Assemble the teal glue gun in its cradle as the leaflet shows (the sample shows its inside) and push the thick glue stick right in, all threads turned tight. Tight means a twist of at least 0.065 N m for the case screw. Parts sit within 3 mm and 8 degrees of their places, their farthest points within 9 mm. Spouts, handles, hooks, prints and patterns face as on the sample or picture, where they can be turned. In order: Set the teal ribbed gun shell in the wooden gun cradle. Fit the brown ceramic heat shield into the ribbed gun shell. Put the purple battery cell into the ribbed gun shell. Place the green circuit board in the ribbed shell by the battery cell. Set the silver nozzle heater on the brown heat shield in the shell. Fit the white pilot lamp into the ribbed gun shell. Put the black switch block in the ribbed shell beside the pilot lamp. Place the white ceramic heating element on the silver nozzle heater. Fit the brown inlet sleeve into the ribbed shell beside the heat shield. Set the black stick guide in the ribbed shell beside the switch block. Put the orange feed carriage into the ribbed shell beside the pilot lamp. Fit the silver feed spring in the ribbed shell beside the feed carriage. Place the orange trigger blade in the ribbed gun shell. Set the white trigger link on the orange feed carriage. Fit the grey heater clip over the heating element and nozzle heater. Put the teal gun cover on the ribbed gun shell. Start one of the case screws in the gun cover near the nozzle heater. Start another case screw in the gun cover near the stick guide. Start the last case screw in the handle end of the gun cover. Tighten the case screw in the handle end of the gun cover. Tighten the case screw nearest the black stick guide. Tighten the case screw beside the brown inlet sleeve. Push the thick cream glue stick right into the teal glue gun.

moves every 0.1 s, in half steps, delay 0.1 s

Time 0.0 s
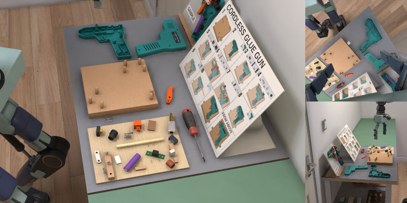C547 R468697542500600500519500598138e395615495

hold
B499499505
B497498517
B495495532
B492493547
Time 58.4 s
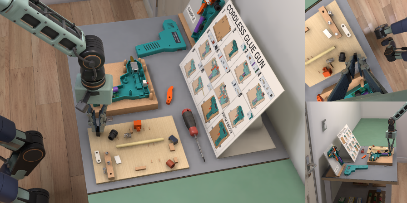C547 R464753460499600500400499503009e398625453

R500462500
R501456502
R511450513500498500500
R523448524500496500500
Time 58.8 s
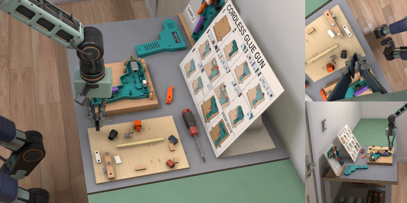C547 R465744460500600500400500503009e394622456

R544458548500492500500
R562468566500488500500
R572482579500486500500
R573492581500486500500
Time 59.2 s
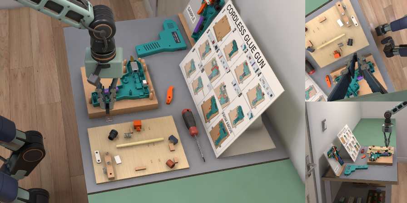C547 R476736471500600500400500496009e401624458

R575502584500484500500
R574510579500486500500
R565514571500488498500e569546512
R555514563500488498500
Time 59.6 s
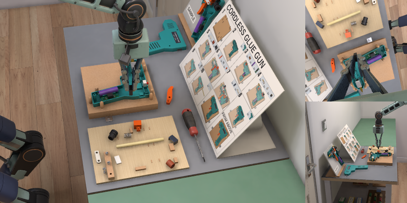C547 R492736489499600500401499485009e418634461

R541516545502492499500
R526516529500496498500
R512510511500498498500
hold
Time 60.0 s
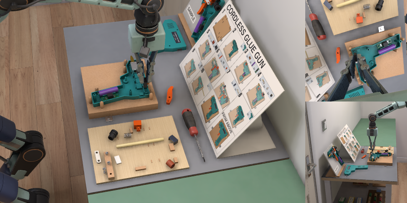C547 R499740498499600500402499479009e425639464

R500500500
hold
R500502500
R499508498500500498500
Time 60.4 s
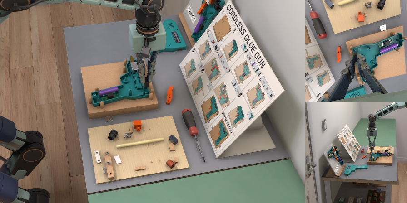C547 R500740498500600500402500479009e425639464

R499516498
R498518500
R500516500
R500512500
